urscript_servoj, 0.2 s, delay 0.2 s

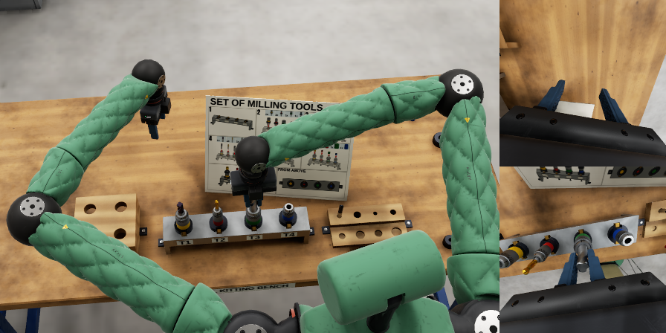R joints 108 7 -95 114 -76 80 100, 505 217 987, 0 0 -100, 8 -100 0, 20. L joints 110 61 -111 95 -81 85 108, 803 477 952, 0 0 -100, 97 -23 0, 65. Torso joints 566. Base. Camera -387 272 2426, 57 -3 -82, -5 -100 0
servoj([1.8804, 0.1254, -1.6638, 1.9942, -1.3185, 1.4004, 1.7508]) # right
rq_move(210) # right
servoj([1.9164, 1.0727, -1.9373, 1.6561, -1.4208, 1.4873, 1.8850]) # left
rq_move(103) # left
set_torso([0.566])
set_base([0.000, 0.000, 0.0000])

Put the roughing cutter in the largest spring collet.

servoj([1.8706, 0.1238, -1.6750, 1.9959, -1.3328, 1.3915, 1.7535]) # right
rq_move(255) # right
set_base([0.000, 0.000, 0.0003])
